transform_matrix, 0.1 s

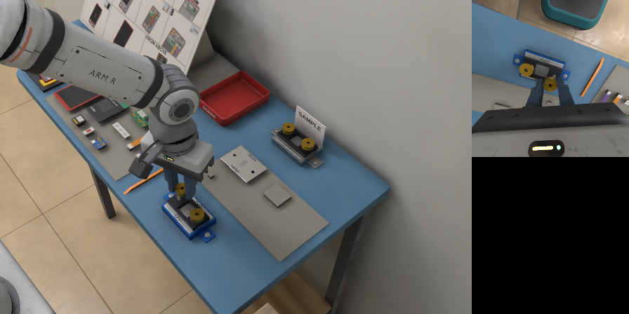R 452 -85 62, 0 0 -100, -35 94 0, 25. Camera 145 -549 792, 44 47 -76, 73 -69 0
matrix: -0.938 -0.345 -0.002 0.452 -0.345 0.938 0.000 -0.085 0.002 0.001 -1.000 0.062; gripper: 0.025

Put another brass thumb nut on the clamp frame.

matrix: -0.929 -0.369 0.002 0.447 -0.369 0.929 0.004 -0.079 -0.004 0.003 -1.000 0.057; gripper: 0.019
